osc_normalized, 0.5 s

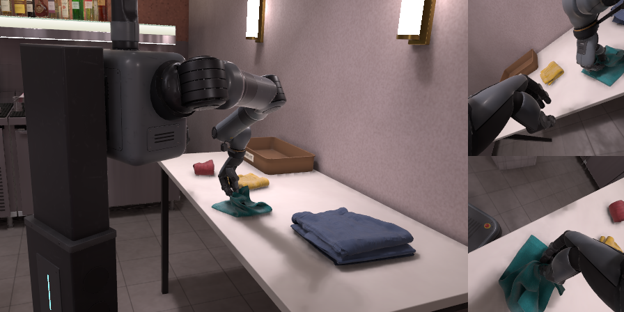R 547 65 858, -5 -49 -87, 7 87 -49, 3, tips 17 38 123, 24 57 124, 6 58 125, -13 52 121. L 492 309 991, 0 0 -100, -97 25 0, 26, tips 17 -26 124, 25 -68 125, 6 -68 125, -14 -68 121. Base. Camera -556 -853 1367, 74 62 -25, 65 -76 4

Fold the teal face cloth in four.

[0.009, 0.115, -0.094, -0.015, 0.001, -0.002, 1.00, 0.000, 0.000, 0.000, 0.000, 0.000, 0.000, 0.000, 0.000, 0.000, 0.000, 0.000, 0.000, 0.000, 0.000, 0.000, 0.000, 0.000, 0.000, 0.47, 0.000, 0.000, 0.000, 0.000, 0.000, 0.000, 0.000, 0.000, 0.000, 0.000, 0.000, 0.000, 0.000, 0.000, 0.000]
